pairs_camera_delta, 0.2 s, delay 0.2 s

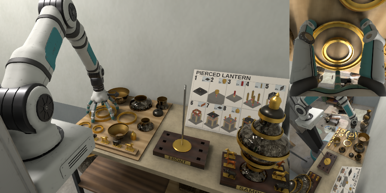R -246 92 1143, 5 88 48, -87 27 -41, 158, tips 0 -90 146, 88 -28 145, 55 76 144, -55 76 144, -88 -29 145. Base. Camera 641, -5 -88 -48

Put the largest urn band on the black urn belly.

position x=+0 y=+0 z=+0 grip=-12 thumb thumb_x=+0 thumb_y=-3 thumb_z=-1 index index_x=-8 index_y=+3 index_z=+3 middle middle_x=-5 middle_y=-7 middle_z=+4 ring ring_x=+5 ring_y=-7 ring_z=+4 little little_x=+7 little_y=+3 little_z=+3 | base forward=+0 left=+0 turn_left=+0.0
